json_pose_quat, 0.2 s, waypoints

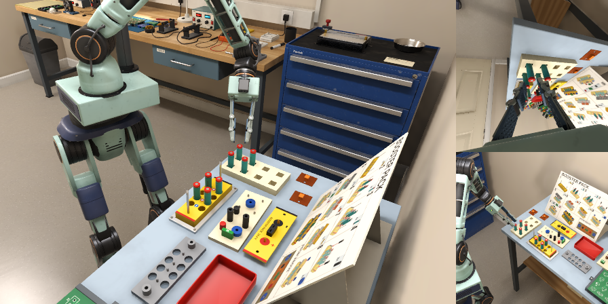R 422 255 944, 50 -50 -71, 70 71 -1, 30. Base. Camera 1076 -354 1488, -63 54 -56, 64 77 3
{"arm": {"position": [0.422, 0.255, 0.944], "rotation": [0.353, 0.348, 0.856, -0.149], "gripper": 0.030}, "base": [0.000, 0.000, 0.000]}

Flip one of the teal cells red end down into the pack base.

{"arm": {"rotation": [0.349, 0.349, 0.857, -0.145]}}
